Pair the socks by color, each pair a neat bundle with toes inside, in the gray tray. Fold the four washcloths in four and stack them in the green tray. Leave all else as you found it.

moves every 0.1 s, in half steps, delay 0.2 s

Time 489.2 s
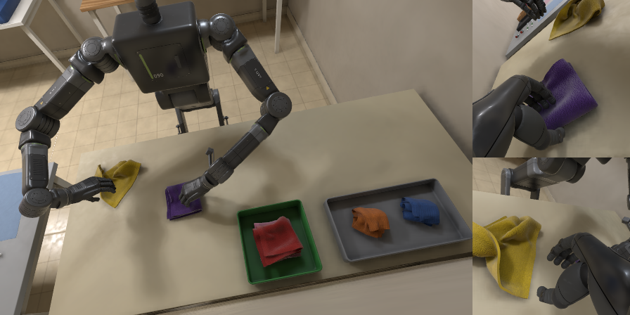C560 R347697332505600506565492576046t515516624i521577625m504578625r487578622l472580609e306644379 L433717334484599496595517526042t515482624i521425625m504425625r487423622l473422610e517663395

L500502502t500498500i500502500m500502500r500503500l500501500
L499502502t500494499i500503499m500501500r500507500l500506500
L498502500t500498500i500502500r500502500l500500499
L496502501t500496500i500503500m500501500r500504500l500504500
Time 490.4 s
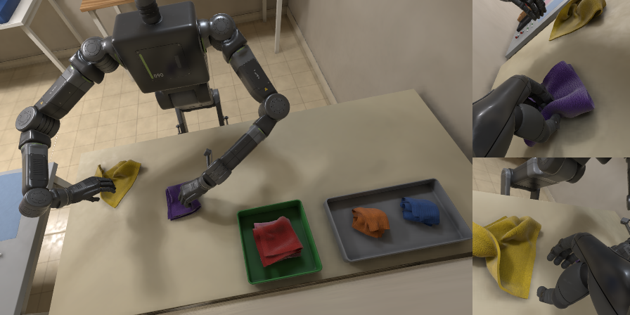C560 R347697332505600506565492576046t515516624i521577625m504578625r487578622l472580609e306644379 L430718333483598496595518526010t518460621i521437624m504435624r487435622l473435609e515663394

Li499515495l500502500
L498504500t501480491i500516495m501508498r500503500l500502500
hold
L498502500t500479491r500502500
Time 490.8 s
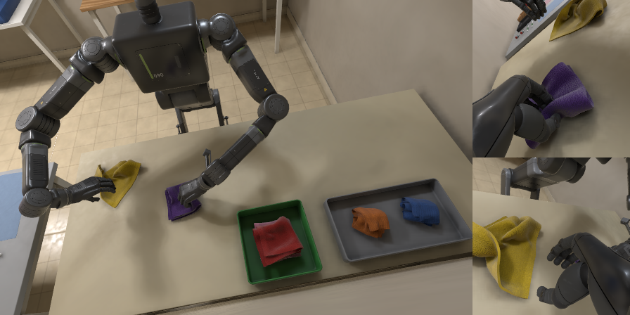C560 R347697332505600506565492576046t515516624i521577625m504578625r487578622l472580609e307644379 L430718333483598496595517526008t518460621i520437624m504437624r487439622l473438609e514663393

L499502502i499517494m500508497r500502500l500502500
L497504503t500478490m500508498
Li499518494r500502500
L498502500l500501500
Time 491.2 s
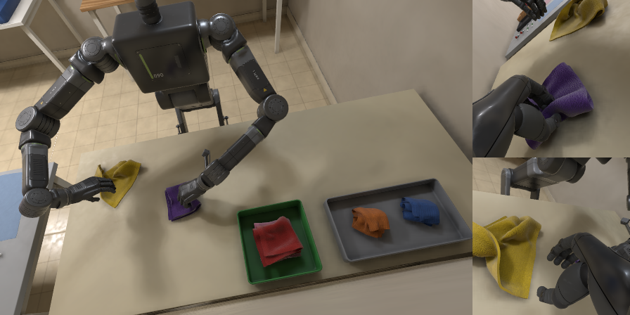C560 R347697332505600506565492576046t515516624i521577625m504578625r487578622l472580609e307644379 L429718332483598496595517526007t519460622i521437625m504438624r487441622l473440609e514663393

Lt500477489i499518494m500508497r500502500l500501500
L500502502l500501500
Li499518493m500508497
Lr500502499l500501500
